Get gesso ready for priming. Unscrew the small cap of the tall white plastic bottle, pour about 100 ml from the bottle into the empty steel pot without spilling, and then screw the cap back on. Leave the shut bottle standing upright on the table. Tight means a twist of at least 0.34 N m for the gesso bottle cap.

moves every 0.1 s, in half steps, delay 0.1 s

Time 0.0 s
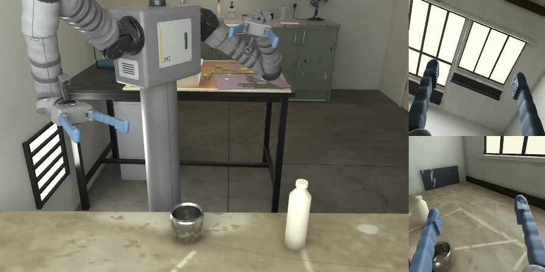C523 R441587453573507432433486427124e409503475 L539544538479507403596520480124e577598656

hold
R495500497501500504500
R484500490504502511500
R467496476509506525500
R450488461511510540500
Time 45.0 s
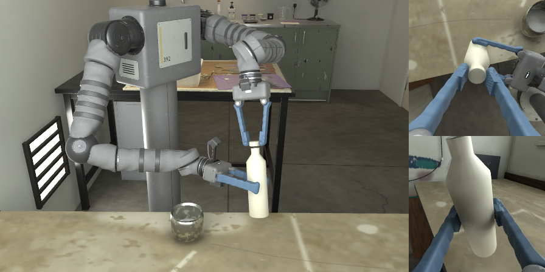C523 R543638473583501444446475420049e407622505 L537612485507594467411521540028e563562583

hold
hold
R500500500500500500500
hold
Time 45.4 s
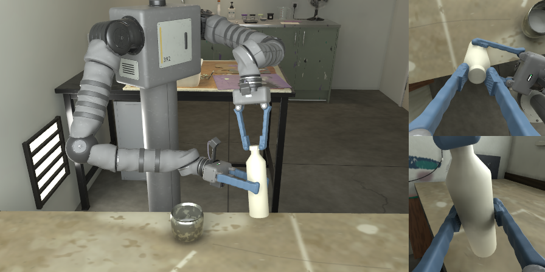C523 R543638473583501444446475420049e407622505 L537614484507594466411521540028e563563583

R500498500
hold
hold
hold
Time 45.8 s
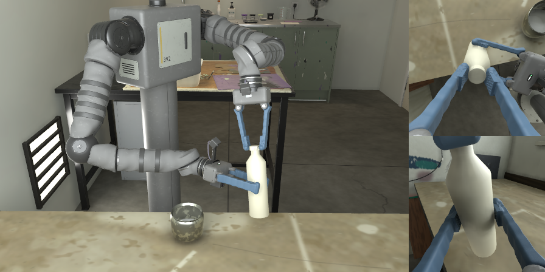C523 R543638473583501444446476420049e407622505 L537614484507594466411521540028e563563583

hold
R500498500500498500500 L500502498502518492500
R500498500500496502500 L500502498504540484500
R500498500499492504500 L500502498504570474500
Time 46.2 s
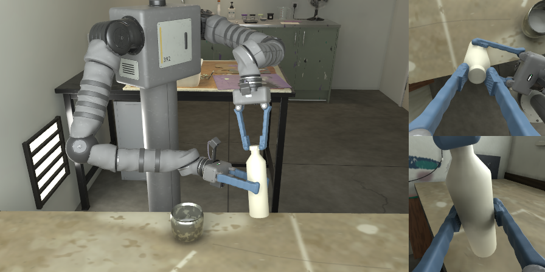C523 R543638473583501444446476420049e407622505 L537614484507594466413522544028e563562583

R500498502499488506500 L500502500506592465500
R501498502499484506500 L500502500508612457500
R501500502501482506500 L500502500511626453500
R501500502500480508500 L500502498512636449500
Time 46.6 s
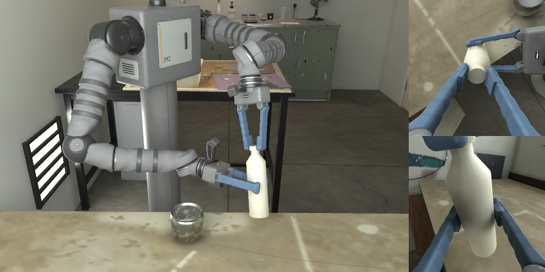C523 R543638473586502449452474416049e405619501 L537614484507594466449533579028e564556583

R501500502500480508500 L500502500512640449500
R500498502498480508500 L500502500510642447500
R500498502499482506500 L500502500510642447500
R500500502499482506500 L500502500512642447500
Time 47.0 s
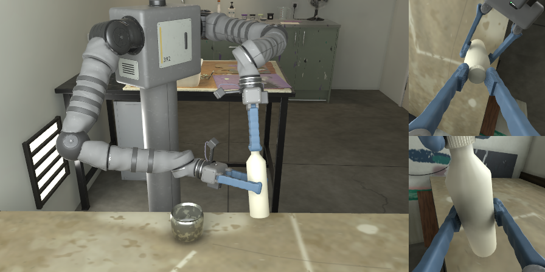C523 R543638474591506459462471412049e402614496 L537614484507594466526531591028e565549583

R500500502499482506500 L502502500512642447500
R501500502499480506500 L502502499512642449500
R500498502498480508500 L502502500512642449500
R500498502501480506500 L502502500512642449500
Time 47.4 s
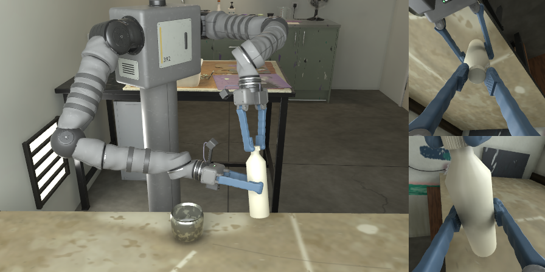C523 R543639474594509468472469409049e401610492 L537614484507594466588510546028e564543583

R500498502501480506500 L500500500512642447500
R499498504501480506500 L500502500512642447500e493474496
R500498502499480506500 L500502500512642447500
R499498504499480506500 L500502500512642449500
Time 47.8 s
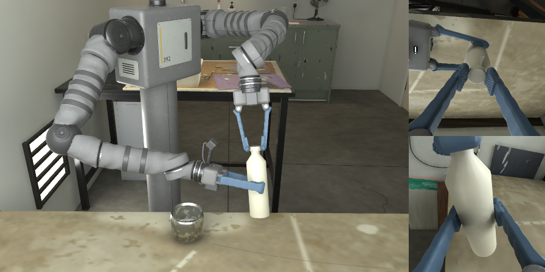C523 R543639474597513478483468407049e400606489 L537614484508594466594482472028e563538582

R500498502499480506500 L502502500512642449500
R499498504499480506500 L500502498512642449500
R500498502499480506500 L500502498512642447500
R501498504501482506500 L500502500512642447500
